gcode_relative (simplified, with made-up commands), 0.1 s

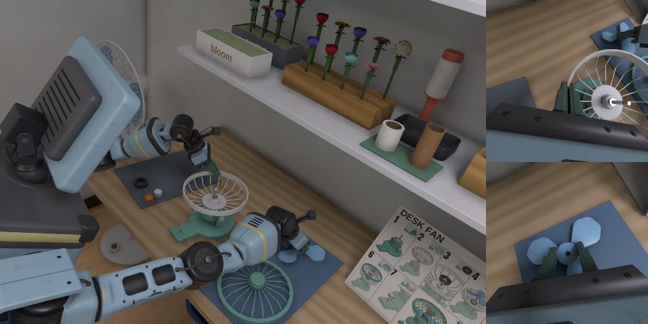R 830 -213 36, 63 -1 -78, -2 -100 0, 38. L 692 118 144, 52 -33 -79, -52 -85 2, 2. Base. Camera 55 -749 967, 53 62 -58, 81 -57 14

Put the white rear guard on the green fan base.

T1 G91 G1 X0.0 Y0.0 Z0.0 A0.0 B0.0 C0.0 S0.5
T2 G91 G1 X-0.6 Y-0.8 Z0.3 A0.3 B0.3 C0.0 S42.1
